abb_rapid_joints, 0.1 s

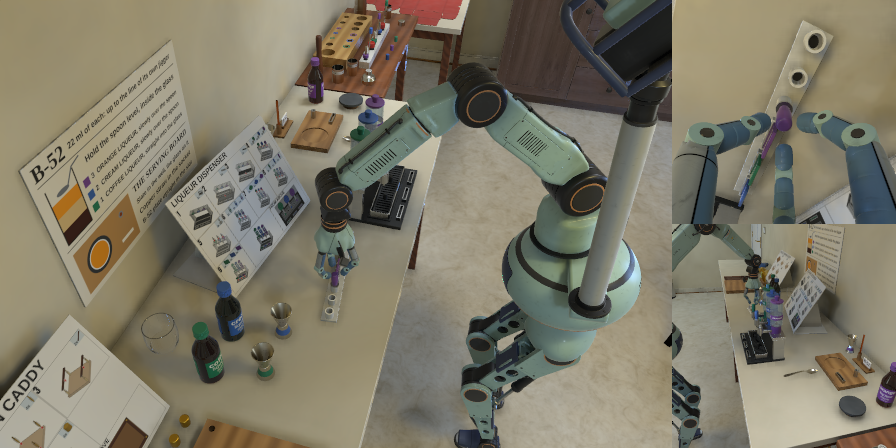R joints -25 36 88 -4 50 27, 494 235 84, -1 0 -100, 100 0 -1, 29, tips 0 -23 147, 19 11 146, -20 11 147. Torso joints 288. Base. Camera 242 1126 1094, 20 -71 -68, -96 -27 0
MoveAbsJ [-24.9,36.5,88.0,-3.8,49.6,27.1], vmax, fine, tool0;
g_MoveTo 29.1;
Set_thumb [0.0,-22.5,146.7];
Set_index [19.4,11.1,146.4];
Set_middle [-19.7,11.4,146.6];
Set_torso [288.0];
Set_base [0.0,0.0,0.0];

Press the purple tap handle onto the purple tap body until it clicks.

MoveAbsJ [-24.8,38.2,88.6,-3.9,47.2,27.2], vmax, fine, tool0;
g_MoveTo 29.6;
Set_thumb [0.0,-22.8,146.8];
Set_index [19.7,11.2,146.5];
Set_middle [-20.0,11.5,146.7];
